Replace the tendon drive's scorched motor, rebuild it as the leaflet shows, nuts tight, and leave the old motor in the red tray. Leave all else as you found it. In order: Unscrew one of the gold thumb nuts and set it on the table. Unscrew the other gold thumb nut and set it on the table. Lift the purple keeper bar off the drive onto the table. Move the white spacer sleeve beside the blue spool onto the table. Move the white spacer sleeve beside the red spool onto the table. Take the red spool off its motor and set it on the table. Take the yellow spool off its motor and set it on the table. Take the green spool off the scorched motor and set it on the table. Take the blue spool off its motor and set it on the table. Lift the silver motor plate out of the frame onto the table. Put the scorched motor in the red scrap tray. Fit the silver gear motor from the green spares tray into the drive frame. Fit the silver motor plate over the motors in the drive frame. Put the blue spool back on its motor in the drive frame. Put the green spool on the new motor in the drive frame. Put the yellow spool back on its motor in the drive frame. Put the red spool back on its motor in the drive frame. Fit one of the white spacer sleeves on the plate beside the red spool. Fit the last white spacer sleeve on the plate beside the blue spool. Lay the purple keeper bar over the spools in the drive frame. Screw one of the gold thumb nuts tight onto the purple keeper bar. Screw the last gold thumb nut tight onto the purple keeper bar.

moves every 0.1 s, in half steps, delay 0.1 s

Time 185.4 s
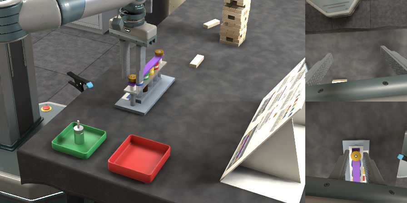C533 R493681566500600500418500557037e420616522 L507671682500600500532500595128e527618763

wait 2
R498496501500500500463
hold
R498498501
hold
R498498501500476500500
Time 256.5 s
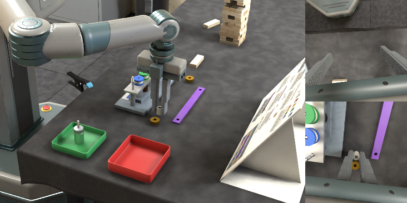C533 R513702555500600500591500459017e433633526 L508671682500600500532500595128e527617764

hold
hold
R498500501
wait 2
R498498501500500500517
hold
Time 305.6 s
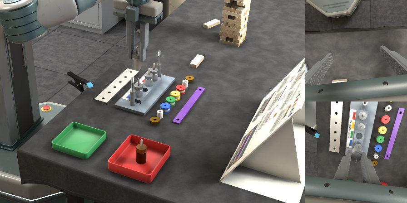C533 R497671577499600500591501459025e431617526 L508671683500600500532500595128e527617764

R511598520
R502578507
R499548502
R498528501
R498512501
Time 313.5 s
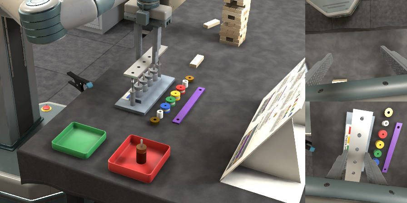C533 R502677587500600500591500459043e440620531 L507671682500600500532500595128e527616764

hold
R498498499
R498502499
R498506499
R498510501
R498510501
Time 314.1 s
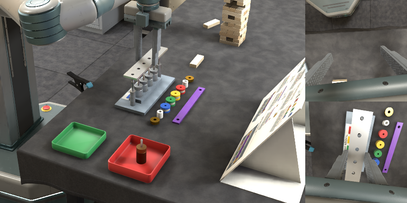C533 R502678587500600500591500459043e440621530 L507671683500600500532500595128e527616764

R498508501
hold
hold
hold
R499518502
R499538502e499516498
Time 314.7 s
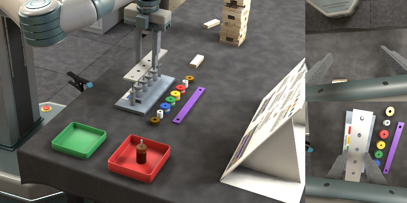C533 R502680587500600500591500459043e440622530 L508671683500600500532500595128e527616764

R498552501
R498548499
R498536501
R499524502
hold
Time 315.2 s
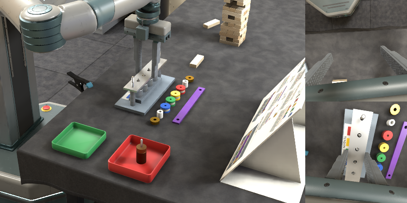C533 R502689587500600500591500459043e439626530 L508671683500600500532500595128e527616764

hold
hold
hold
R498500501500500500517
hold
hold
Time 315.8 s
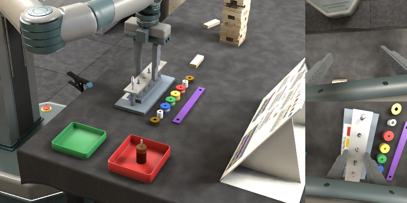C533 R502690587500600500591500459043e440627530 L507671683500600500532500595128e527616764

hold
R498494499
R498474499
R501452496501500498496
R517442476
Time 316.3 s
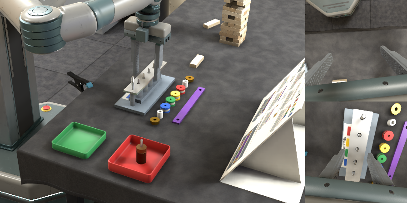C533 R502689587500600500591500459060e439626530 L508671682500600500532500595128e527616764

R533450449500500500496
R551478421
R559510406500500500496
R557548408
R548572422498500499496
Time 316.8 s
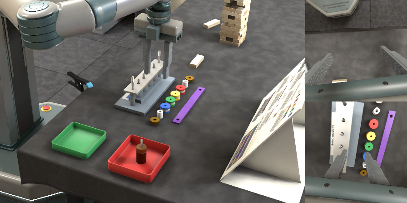C533 R511683573500600501591501459048e439623530 L508671683500600500532500595128e527616764

R531580446e509532505
R519570470
R508546488
R501522498
hold
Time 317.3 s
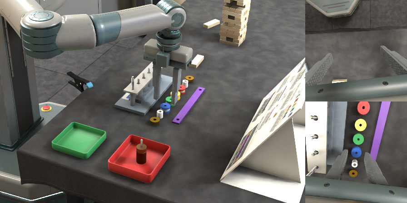C533 R517697564499600500591501459044e439629530 L508671682500600500532500595128e527616764

R498500501
hold
R499500502
R499514502
R498528501
R498534499
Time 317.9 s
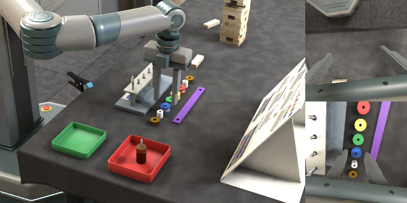C533 R517698564500600500591500459044e439630530 L507671683500600500532500595128e527616764

R498530499
R500522500
R499514502
R499506502
hold
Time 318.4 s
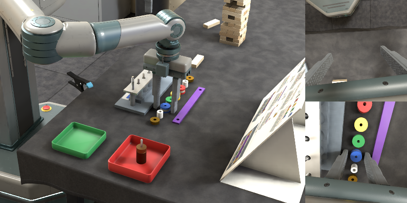C533 R517705564500600500591500459044e439633530 L507671682500600500532500595128e527616764

hold
R498498501500500500460
R498498501500500500460
R498498501500500500470
hold
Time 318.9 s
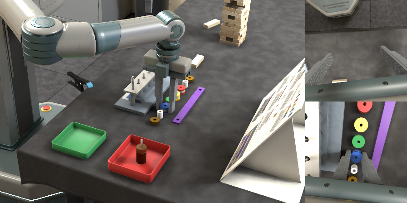C533 R517705564500600500591500459029e439634530 L507671683500600500532500595128e527616764

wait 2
R498476501
R493450504
R475422514
R456410525
R437406534
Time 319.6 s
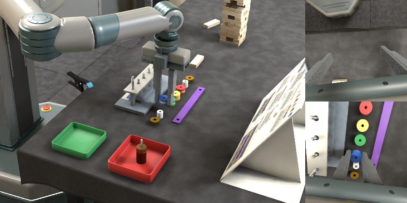C533 R515697565500600500591500459029e438631529 L508671682500600500532500595128e527616764

R427410538
R422424541
R425444539
R442474532
R463502521
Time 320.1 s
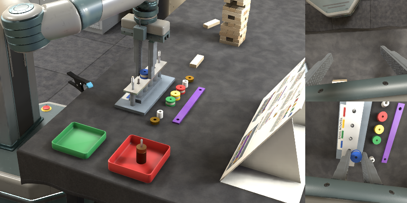C533 R500681573501600499591499459029e431623525 L507671683500600500532500595128e527616764

R482516512
R493518504
hold
hold
hold
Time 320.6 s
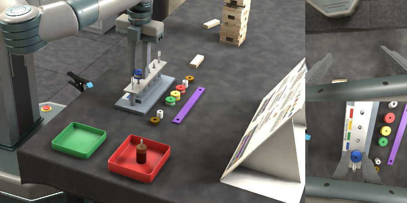C533 R497683575500600500591500459029e429624525 L508671682500600500532500595128e527616764

hold
R498500501
R498504501e500496500
R498508501
R498512499
R500518500
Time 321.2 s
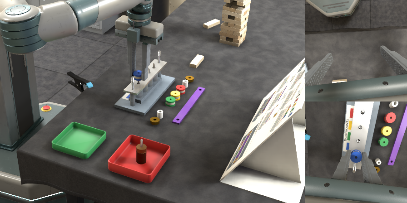C533 R497685575500600500591500459029e429624524 L507671683500600500532500595128e527616764

R498524501
R499522502
R499514502
hold
R498500501
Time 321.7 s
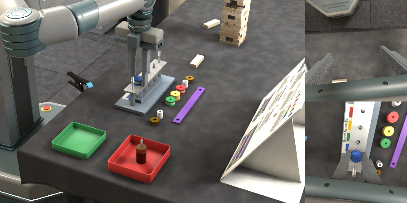C533 R497689575500600500591500459029e429626524 L507671683500600500532500595128e527616764

hold
hold
R498500501500500500516
hold
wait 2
R499484502
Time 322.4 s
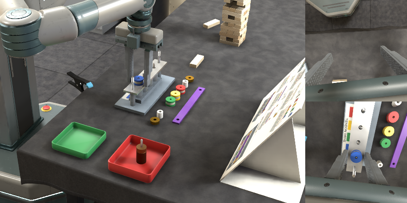C533 R497689575500600500591500459045e428626524 L507671682500600500532500595128e527616764

R499462502
R500440500
R500426500
R516440500
R544470500
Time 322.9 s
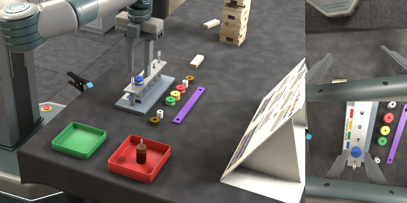C533 R497679574500600500591500459045e429623524 L507671682500600500532500595128e527616764

R571512499
R590544496
R592566496
R586582495e559538533
R568584496e546534527
